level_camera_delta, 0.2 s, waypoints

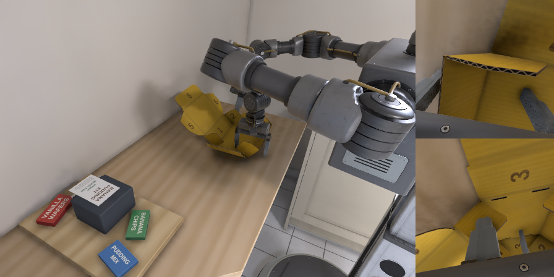R 149 542 1061, -27 85 -45, 89 5 -45, 0. L 189 596 837, 1 100 0, -91 1 42, 108. Base. Camera 1517, 1 55 83, 100 -3 0

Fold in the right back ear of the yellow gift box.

R489508471499500500501 L499505499498500497492 B500500500
